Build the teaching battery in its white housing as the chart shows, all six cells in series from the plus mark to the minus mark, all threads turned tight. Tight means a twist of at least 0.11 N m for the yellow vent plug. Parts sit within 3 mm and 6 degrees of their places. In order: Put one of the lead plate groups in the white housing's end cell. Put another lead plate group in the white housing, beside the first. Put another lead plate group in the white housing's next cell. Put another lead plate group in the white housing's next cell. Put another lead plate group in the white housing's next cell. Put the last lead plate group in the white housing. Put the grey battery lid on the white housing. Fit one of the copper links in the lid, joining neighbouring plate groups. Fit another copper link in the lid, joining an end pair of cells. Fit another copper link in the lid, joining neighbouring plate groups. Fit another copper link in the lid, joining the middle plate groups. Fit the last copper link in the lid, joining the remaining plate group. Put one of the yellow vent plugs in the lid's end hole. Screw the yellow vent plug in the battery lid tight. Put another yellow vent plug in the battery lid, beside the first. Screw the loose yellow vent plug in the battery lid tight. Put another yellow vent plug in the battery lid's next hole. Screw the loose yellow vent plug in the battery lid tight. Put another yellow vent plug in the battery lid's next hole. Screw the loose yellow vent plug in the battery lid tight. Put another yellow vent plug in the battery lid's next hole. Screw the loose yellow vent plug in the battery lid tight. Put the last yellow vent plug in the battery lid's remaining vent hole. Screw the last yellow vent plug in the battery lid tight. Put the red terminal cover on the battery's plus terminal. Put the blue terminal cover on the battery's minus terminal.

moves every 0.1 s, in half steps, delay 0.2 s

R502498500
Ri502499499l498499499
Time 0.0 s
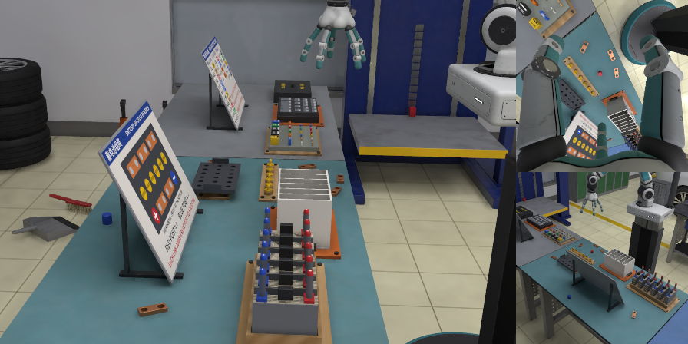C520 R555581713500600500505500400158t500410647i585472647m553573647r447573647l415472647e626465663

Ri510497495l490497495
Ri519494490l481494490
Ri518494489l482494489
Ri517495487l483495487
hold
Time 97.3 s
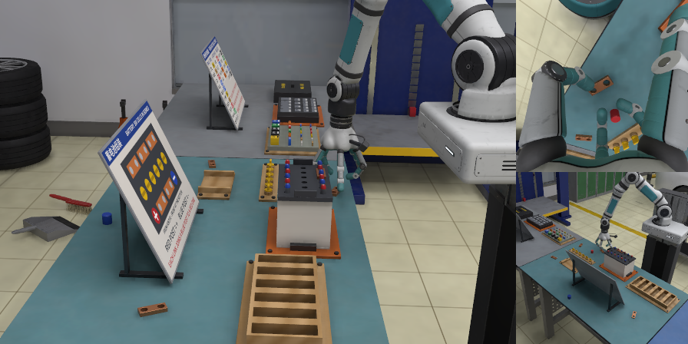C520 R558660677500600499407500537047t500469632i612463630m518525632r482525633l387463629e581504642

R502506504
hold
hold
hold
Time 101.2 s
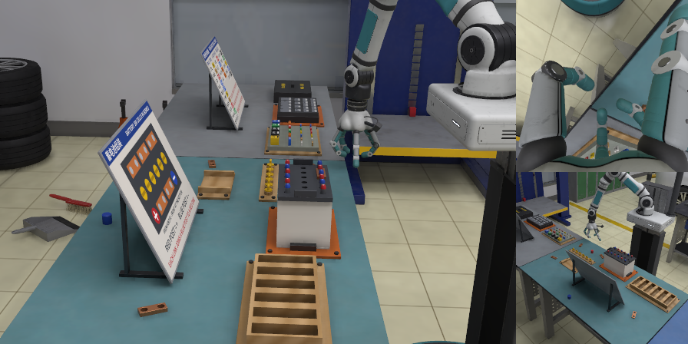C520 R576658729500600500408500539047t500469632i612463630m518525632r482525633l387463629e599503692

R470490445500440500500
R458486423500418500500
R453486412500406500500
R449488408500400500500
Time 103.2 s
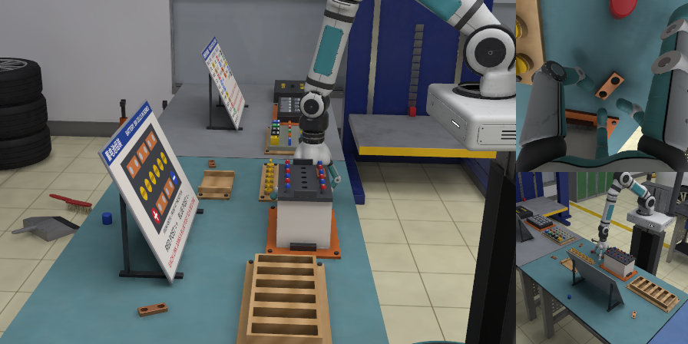C520 R538663662500600500574500433047t500469632i612463630m518525632r482525633l387463629e570504653

hold
hold
R502500502
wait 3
R512510506500498500500
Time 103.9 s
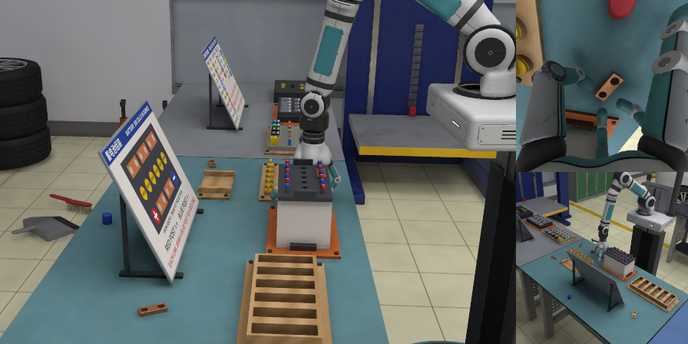C520 R538663663500600500574500433047t500469632i612463630m518525632r482525633l387463629e569504654

R522520509
R518526507
R508524504
R502514502
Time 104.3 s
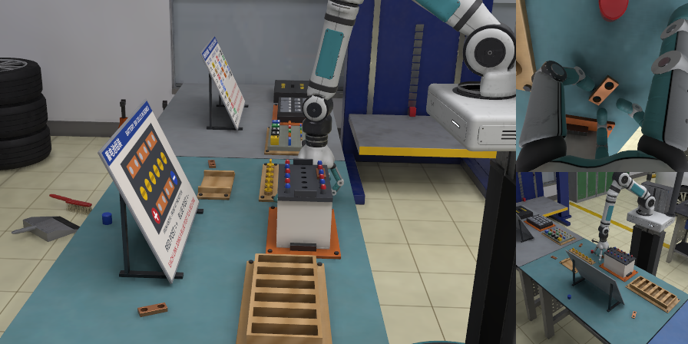C520 R541667664500600500574499433047t500469632i612463630m518525632r482525633l387463629e568507655

hold
R502500500
hold
Ri501500499m499499501r501499501
Rt500504500m497496500r503496500
Rt500507500m495494500r505493500
Rt500510500m494492500r506492500
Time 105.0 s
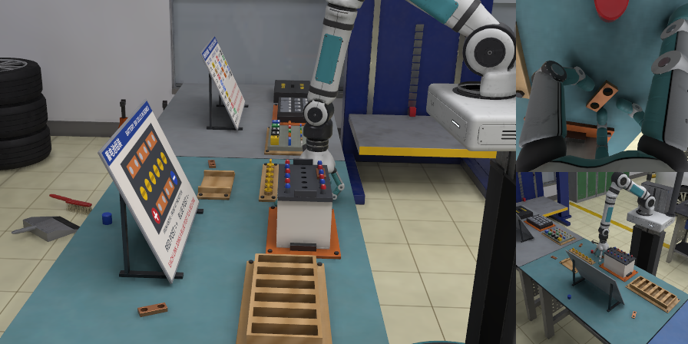C520 R541669664500600500574499433045t500469632i611464631m518525632r482525632l387463629e567508656

Rt500509500m494491500r506491500
Rt500509500m494492500r504494500
Rt500497500m497496500r499501500
Rt500499500m500500499r500499500
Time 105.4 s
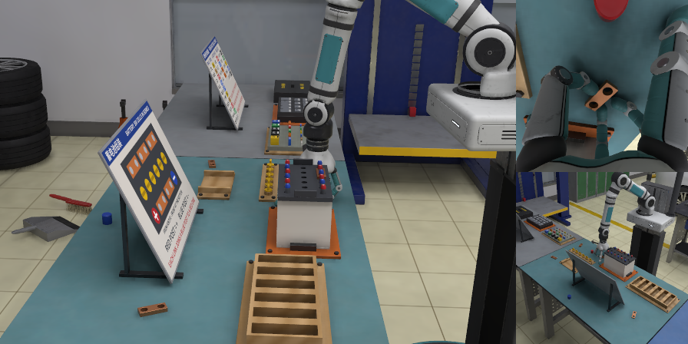C520 R541669664500600500574500433023t500480632i610464631m511516632r489516633l387463629e567508656

Rt500502498i501500499m500499498r502497498l502501502
Rt500505498i498501501m499497498r503496498l506502505
Rt500505497i495502504m498496497r503496497
Ri494502505l506502505
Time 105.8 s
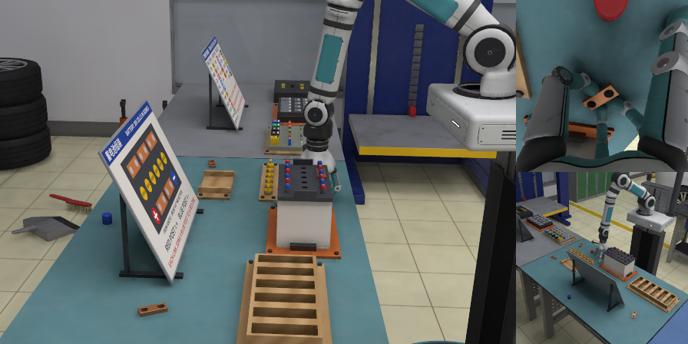C520 R541669664500600500574500433021t500480632i610464632m510514632r489515632l388464630e567508656

R502496500i494502505l506502505
R502474498i494502505l506502505
R502448498i494502504m498496498l506502505
R500418500t500504498l506502504
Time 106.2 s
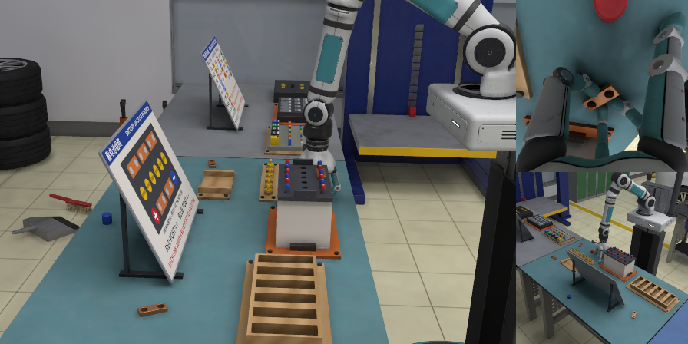C520 R541668664501600500574500433020t500481631i605466637m510514632r490515632l394466635e568506655

R502396502l507502504
R502386502i495501503l507502504
R500384498i494502504m498496497l507502504
R498386494500498500500l507502504
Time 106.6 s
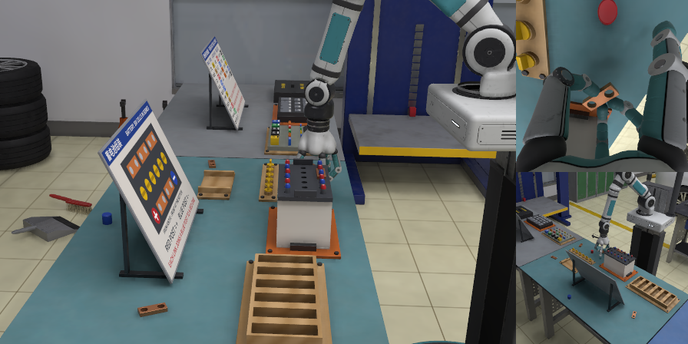C520 R541649664500600500574500433020t500481632i599468640m510514632r490515632l402469641e582491651

R496388484500496500500
R489398462500490498500
R480412437500484498500
R473440413500480498500
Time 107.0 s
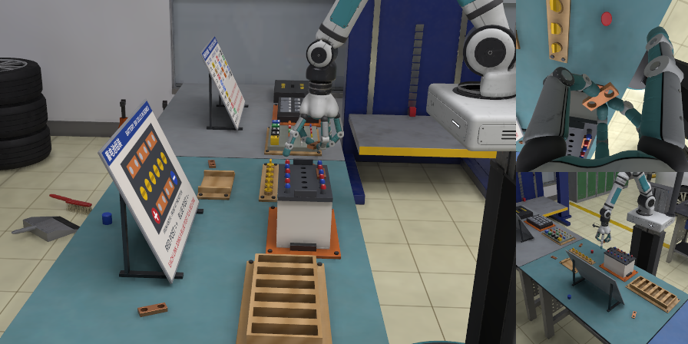C520 R541625661499600500576501435020t500481632i594470644m510514632r490515632l409471645e600479643

R467468399498476500500
R465486393498474500500
R465496391498472500500
R467500389498472500500
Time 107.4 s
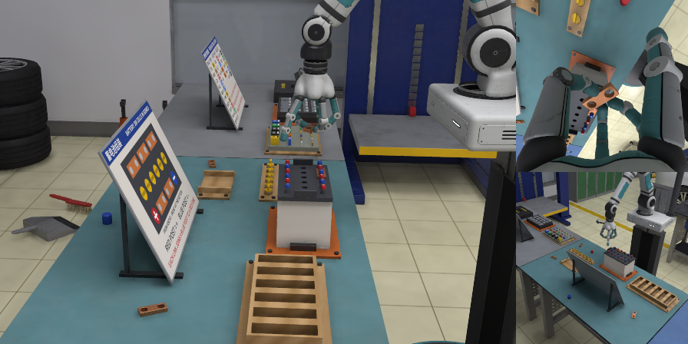C520 R534614642500600501586500448020t500481632i594470644m510514632r490515632l410471645e603477635

R465502391498472500500
R465504391498472500500
R467510393498472500500
R471530401498470502500
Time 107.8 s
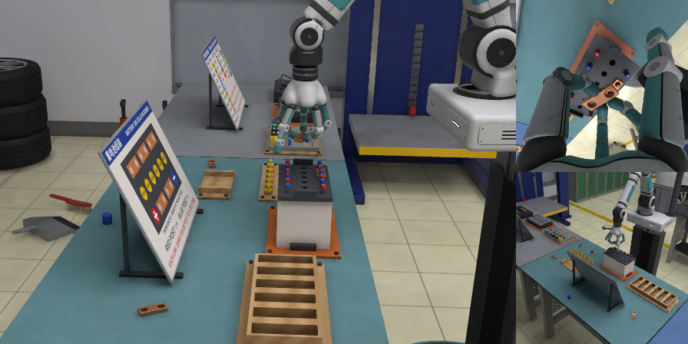C520 R526614618501600501594500467020t500481632i594470644m510514632r490515632l410471645e597480626

R475548415498468502500
R482558445498472500500
R491554474498480500500
R498534494498490502500
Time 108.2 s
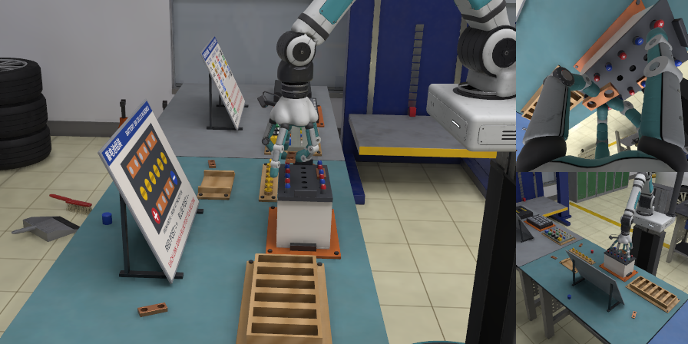C520 R520621597500600501599500489020t500481632i594470644m510514632r490515632l410471645e587487618

hold
hold
hold
R502508504500506500500
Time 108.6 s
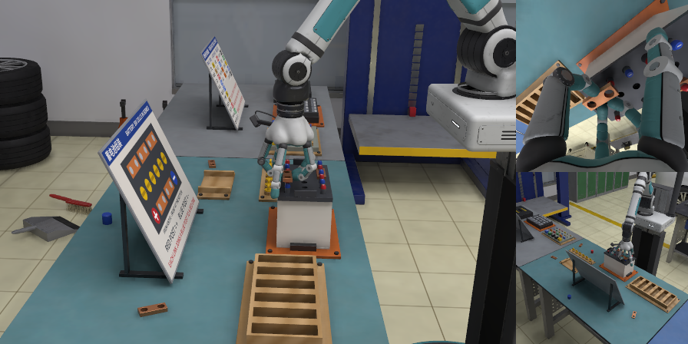C520 R519627595500600500600500496020t500481632i594470644m510514632r490515632l410471645e584489616

R502516508500510500500
R502518508
R504520504
R504522502
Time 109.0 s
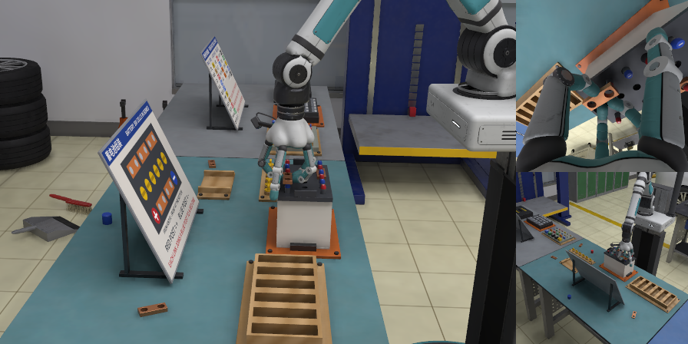C520 R519630596500600500600500492020t500481632i594470644m510514632r490515632l410471645e583490616

R502522502
R502516502r501496498l501500500
Ri499502501
hold
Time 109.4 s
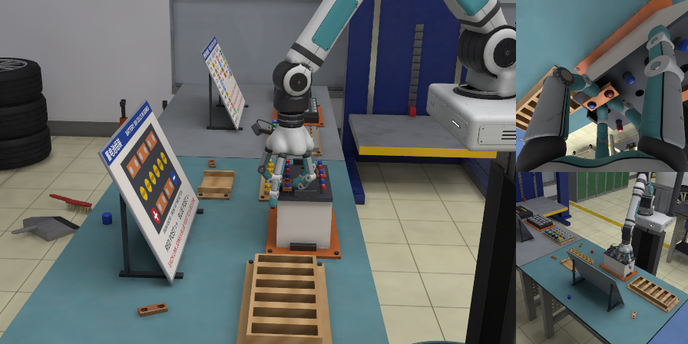C520 R519634596500600501600500492020t500481632i596467642m510514632r490515632l410471645e580492615

hold
R502500502498502500500t500502499i499501500m499498498r501498499
R502498502t500501500i499500500m500500501r501500500
Rt500499500i500501500m500501500r500501500
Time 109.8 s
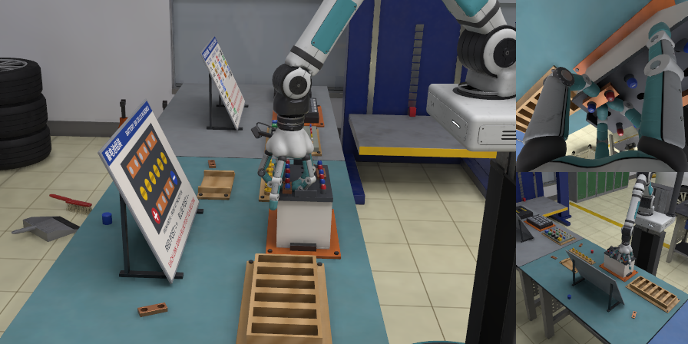C520 R519635596500600501600500492020t500481632i596467642m509514632r490515632l411471645e580492615

Ri500501500m501501500r499501500
Rt500499500i501500500
R504494502t500498500m501501500r498501500
R504474504t500494500i500501501m504505500r496505500l498500499
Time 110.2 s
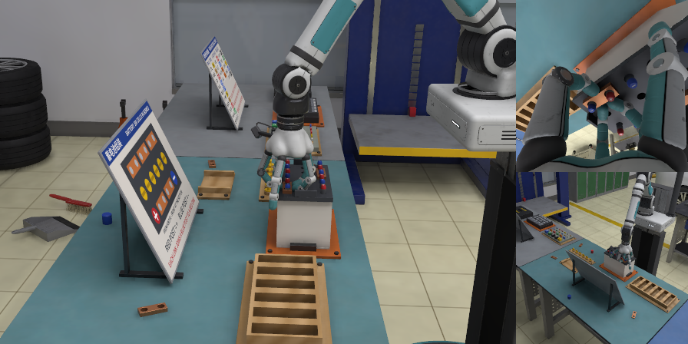C520 R519635596500600500600500492022t500479632i597466641m510515632r490516632l411471645e580492615

R504454510500506500500t500491500i505501497m506508500r494507500l488496494
R507448536500528500500t500491501i508500494m507509501r494508501l487496492
R512458568500552500500t500495501l485495489
R517476599498574500500t500498500i513496489l489496492
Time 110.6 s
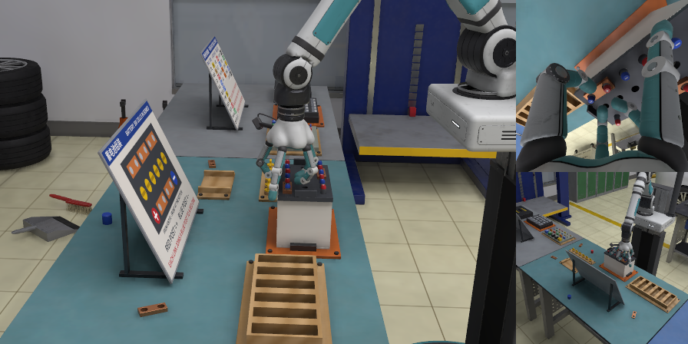C520 R520627599500600500599500483040t500471632i599467640m515522632r484522632l401468640e585488618

R522492615500588500500i513496489r499501500l491497493
R524498621500594500500r499500500l494498495
R522498621500594500500i506498495
R522498623502594498500l496499496
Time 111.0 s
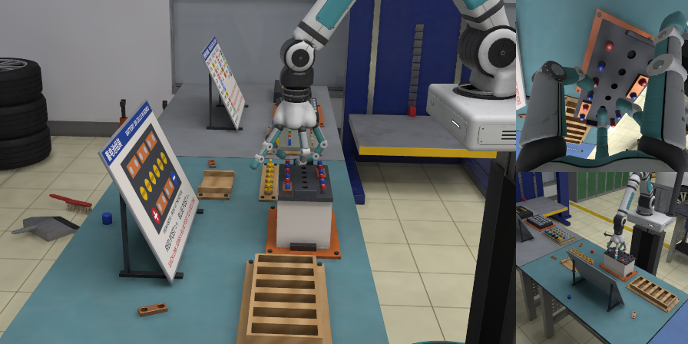C520 R524624622500600499569500428046t500469632i609464633m518525633r482525633l391464632e590483629

R522498623502594498500i503499497
R522500623502594500500
R524500623502594500500i501500499
R524500623502594500500
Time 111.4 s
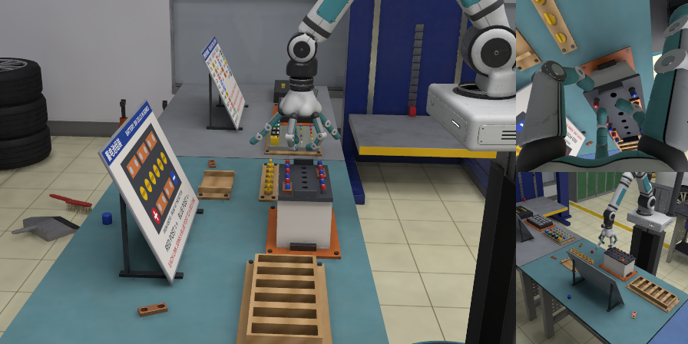C520 R529624649500600499504499400046t500469632i612463629m518525633r482525633l390464631e592482640

R522502623502594500500l496499496
R522510621502596498500
R520520619502600498500
R520534617502600500500
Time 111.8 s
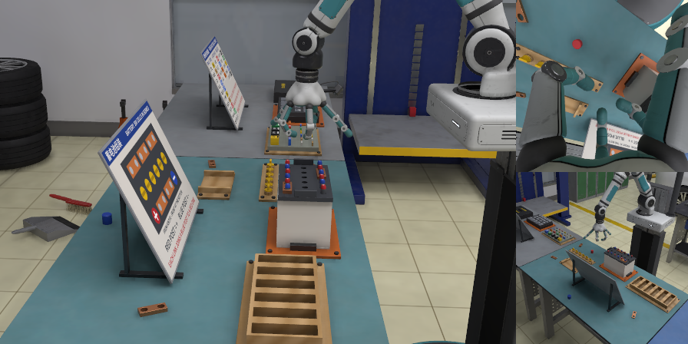C520 R534625675500600499437499422046t500469632i613463629m518525633r482525633l389464631e593483651

R521548611502600500500
R519562603502600500500l497499497
R517574597502598500500
R517580591502596500500
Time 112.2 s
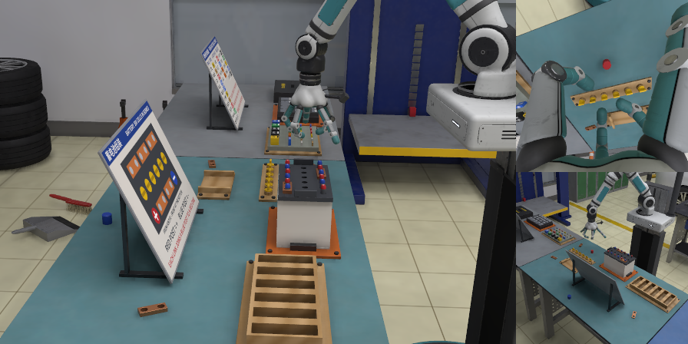C520 R538635700500600499401500488046t500469632i613463629m518525633r482525633l389464631e589491666

R517582587502594500500l498499498
R517580583502590500500
R516576577502584500500l499499499
R512560560502566500500
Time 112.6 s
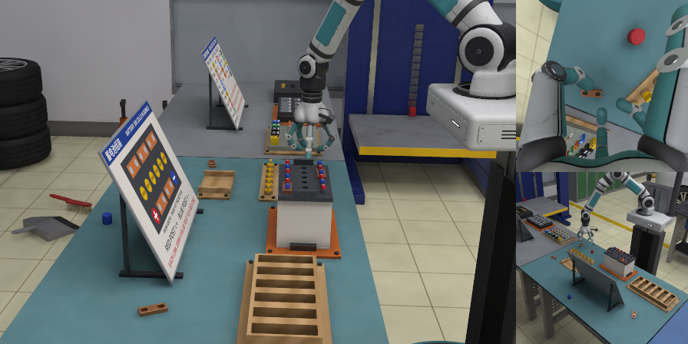C520 R541653719500600499417501556046t500469632i613463629m518525633r482525633l387463629e583506681

R509540540502546502500
R503518518502524502500
R502504504502508500500
hold
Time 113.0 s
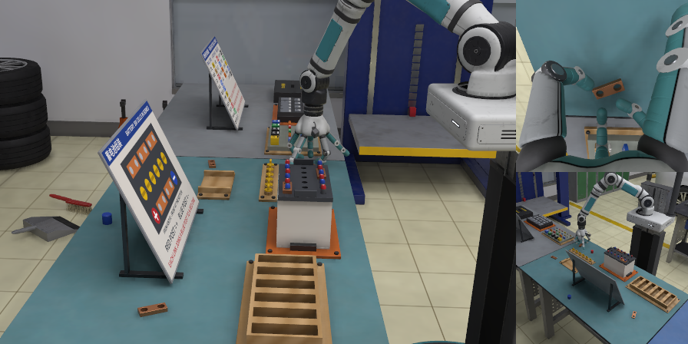C520 R543663729500600499444500583046t500469632i613463629m518525633r482525633l387463629e582516689

R502498498
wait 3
R502496496
hold
hold
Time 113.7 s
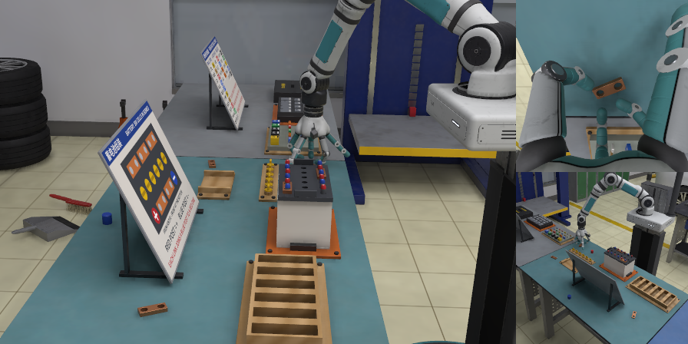C520 R543663729500600500444500583046t500469632i613463629m518525633r482525633l387463629e582515689

hold
R490510500
R480522501
R484528502
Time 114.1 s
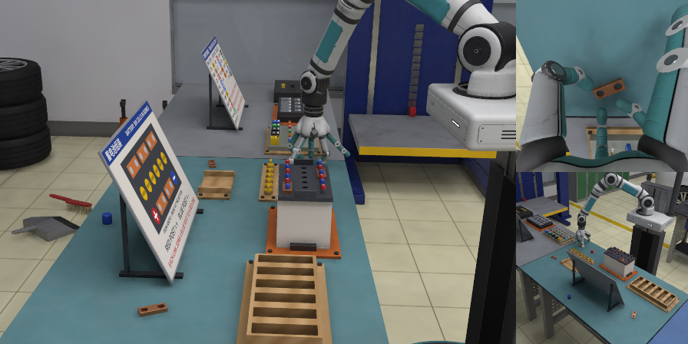C520 R542664729500600500444500583046t500469632i613463629m518525633r482525633l387463629e582516689

R492524500
R500512498
R502502498
hold
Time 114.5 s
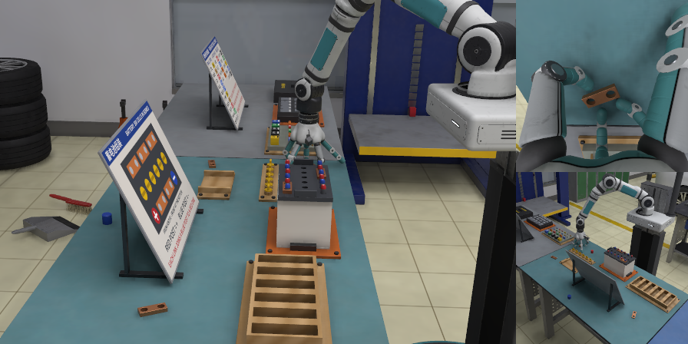C520 R540669729500600500444500583046t500469632i613463629m518525632r482525632l387463629e579521690

Rm501500500r500501500
Rm500499500r501499500
Rt500504500m497496500r503496500
Rt500507500m495493500r505493500
Rt500510500m494491500r506492500
Rt500509500m493491500r507491500
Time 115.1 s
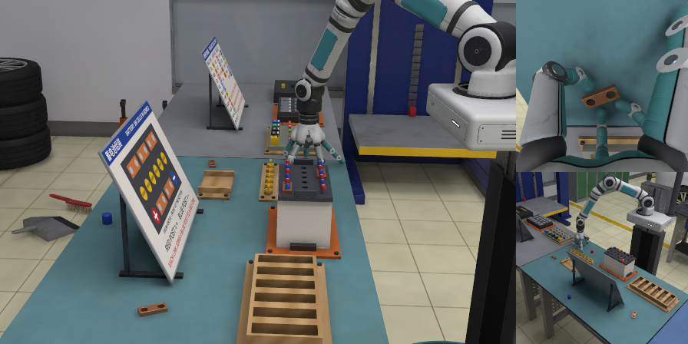C520 R540669729500600500444500583038t500472632i613463629m515522632r484521632l387463629e579521690

Rt500509500m497496500r503496500
Rt500499500m501500500r503496500
Rt500499499m500499499r500500499
Rt500501498i497501503m498496498r501498498l502501502
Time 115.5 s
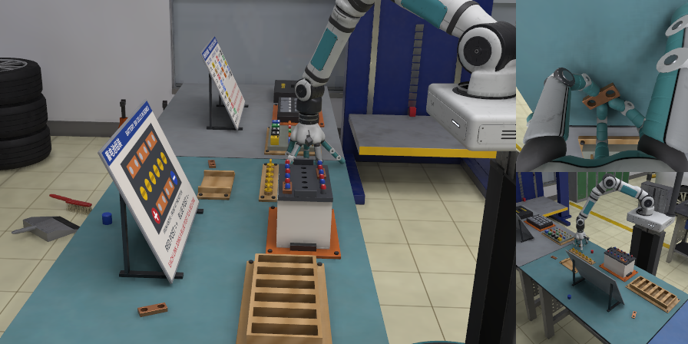C520 R540669729500600500444500583022t500481633i613463629m511516633r490515633l387463629e579521690

Rt500505497i494502505m497495497r501497497l505502505
Ri494502505l507503506
Ri494502505m498497498r502497498l507502506
R502494498i494502505l506502505
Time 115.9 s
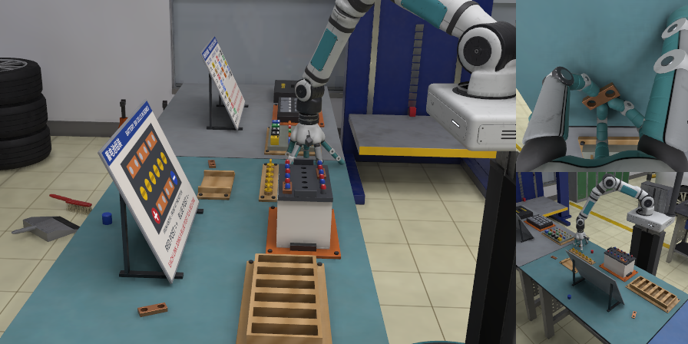C520 R540669729500600500444500583020t500480631i609465632m510515632r490514631l391465633e579521690

R502474498i494502505m498496498l506502505
R502448490500498500500i494502505r501496498l506502505
R501424468500492500500i494502504l505501503
R500410446500486500500t500504498i494502504l503501502
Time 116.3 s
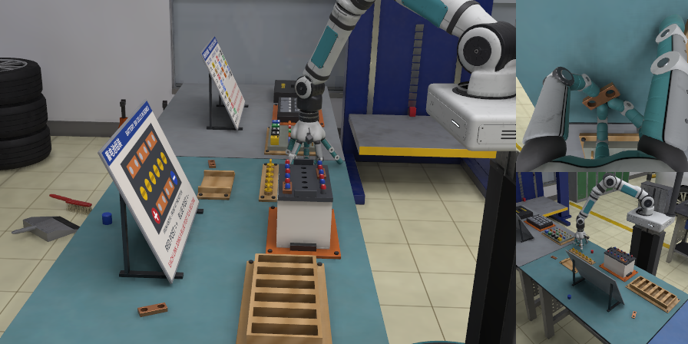C520 R540664728500600500444500583020t500481631i603467637m510514632r491514632l397467638e581517688

R500408430500482500500l502501501
R500410424500480500500i495502503l504501503
R500410422500480500500
R502410420498480500500
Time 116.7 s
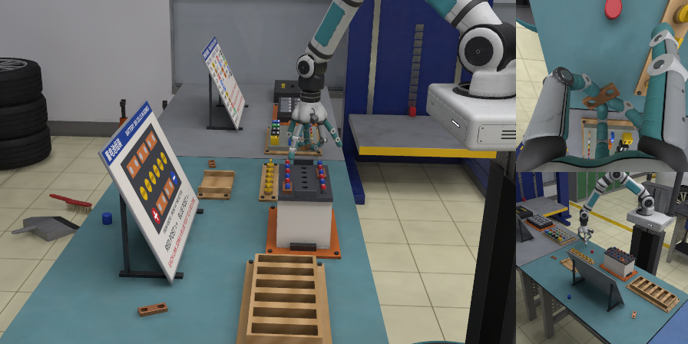C520 R539645714500600501434499575020t500481632i597469641m510514632r491514632l401468640e586500676

R503416414498478500500i497501502r501496498l498500499
R501424410500478500500
R499438402500478498500
R499450394498478498500
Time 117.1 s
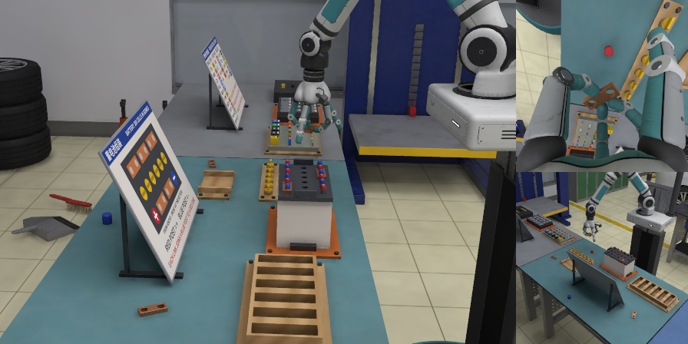C520 R539627696499600501422499563020t500481632i593470644m509514632r491514632l402468641e594485660

R501464388498478500500i500499499m499495498
R502478386498478500500
R502490384498478500500r500495498
R500496384498478500500i497501501
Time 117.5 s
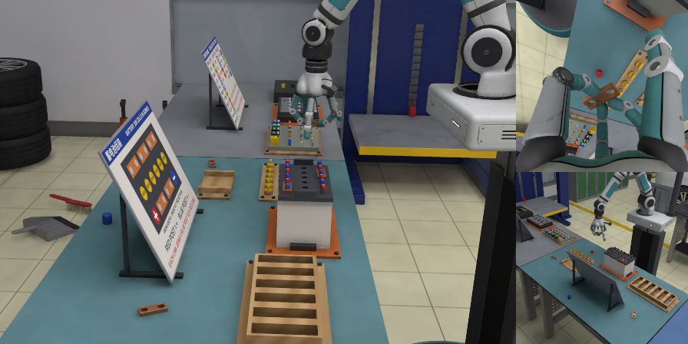C520 R539619672500600501413499549019t500480632i592470644m510514632r491514632l401468641e601479647

R500498384498480500500
R500498384498480500500
R500500382498478500500
R500500382498478500500
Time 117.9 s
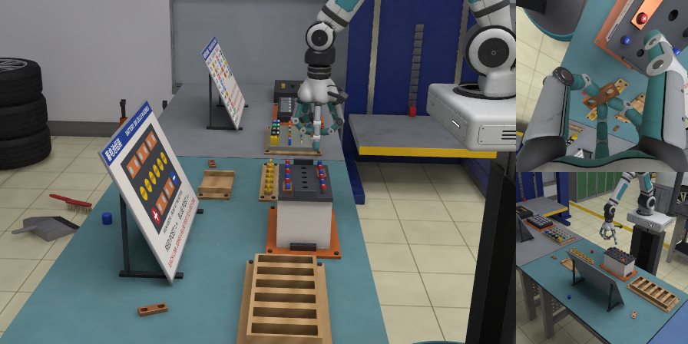C520 R539618646500600501406500535019t500480632i590470645m509514632r491513632l401468641e603477637

R500500384498480500500
R500502384498480500500
R499512388496478500500
R499524398496478500500
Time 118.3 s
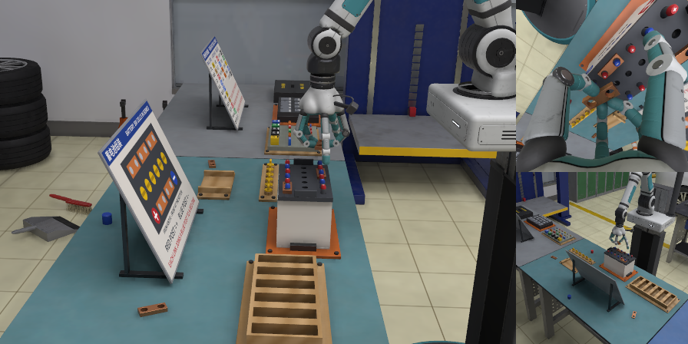C520 R539619620500600502402500520019t500480632i589471645m509514632r491513632l401468641e602477628

R500536428498480500500
R499540458498484500500
R500528484m500495497
R500508496498498502500
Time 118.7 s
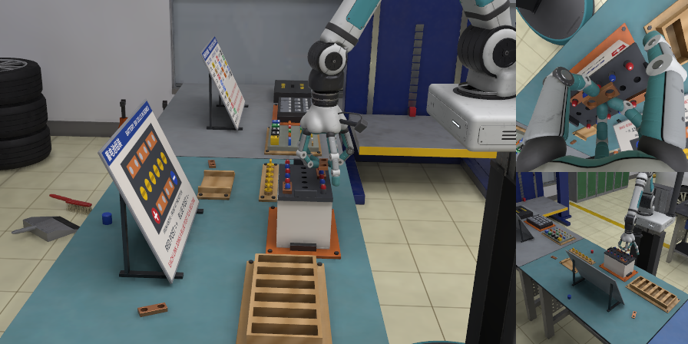C520 R539626604501600501400501505019t500480632i589471645m509514632r491513632l401468641e596481621

hold
hold
hold
hold
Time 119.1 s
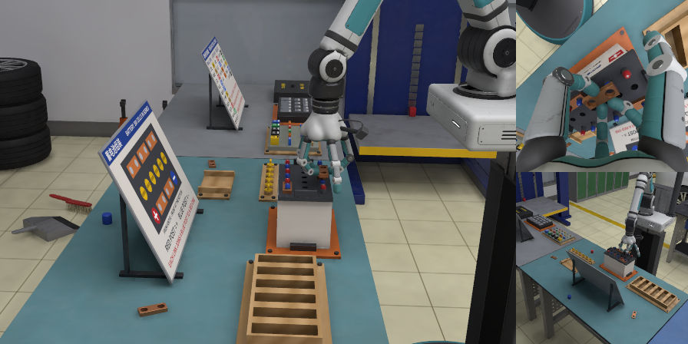C520 R539627603500600500400500504019t500480632i589471645m510514632r491513632l401468641e595481620

R500500504
R500500506r499495498
hold
hold
hold
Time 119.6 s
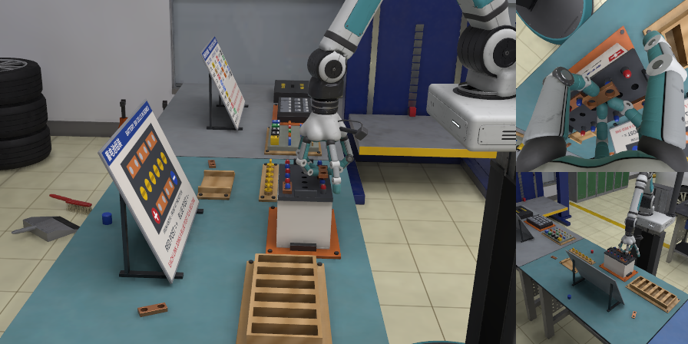C520 R538627603500600500400500504019t500480632i589471645m510514632r491513632l401468641e595481620

R502504500498496506500
R502510500496494510500
R504516502496496508500
R504520502
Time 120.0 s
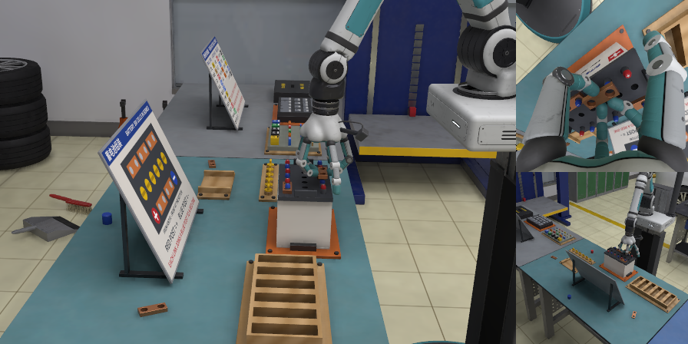C520 R538629603496600499400496502019t500480632i589471645m509514632r491513632l401468641e595481621

R502522502
R502524502
R502514502
hold
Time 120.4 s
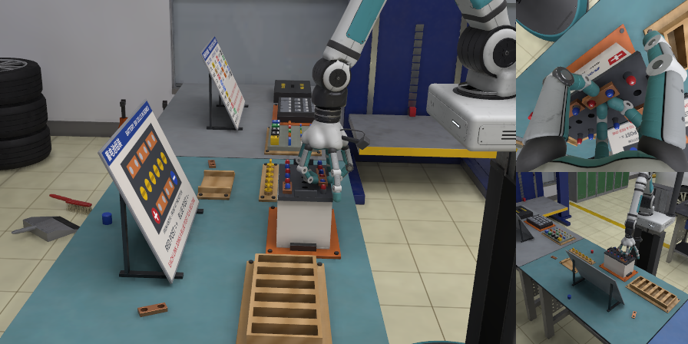C520 R538634603495600498400495501019t500480632i589471645m510514632r490513632l400467640e591484620

hold
Rt500502499m500497499r499497499l499500500
Rt500500499m499500500r500499500
Rt500499500m500501500r500501500
Rt500499500m501501500r499501500l499500499
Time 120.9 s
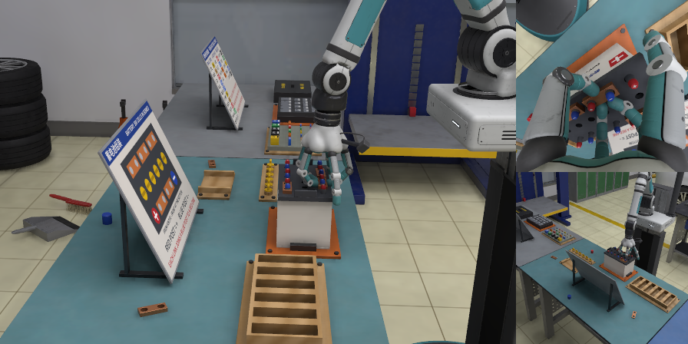C520 R538634603495600498400495501020t500480632i589471645m510514633r490513632l400467640e591484619

R502496502500498500500t500499500l497499498
R502494502t500498500m502501500r499501500
R502476502t500495500i502500499m503504500r497504500l501501501
R500458506500504500500t500492500i511497494m506508500r494508500l496500497
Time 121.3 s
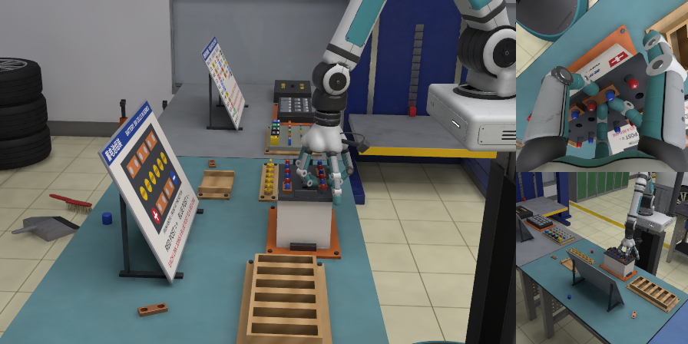C520 R538634603495600498400495501023t500478632i589471645m510515633r490514633l398466638e591484620

R489450524498520500500t500491501i516495491m507509500r493510500l493499494
R476456549498538498500t500495500i515495490l492498494
R462472575498560498500i512496491r497504500l494498494
R451490593498576498500i508497493l496498496
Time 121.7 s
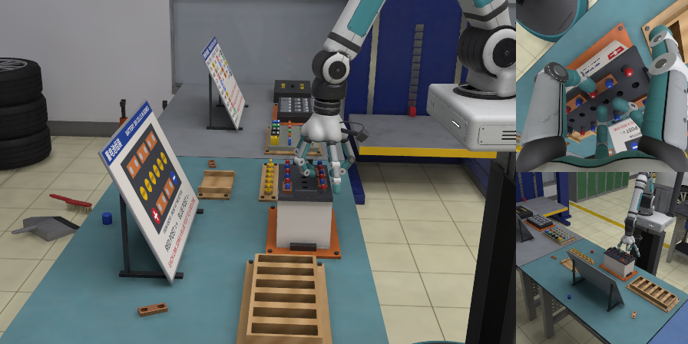C520 R537626606495600498401495511042t500469633i602467638m516523633r484523633l393465634e597480624

R449500600498582496500l497499497
R449500600498582498500
R449498600498582498500i502500499
R449498600498582498500i501500499
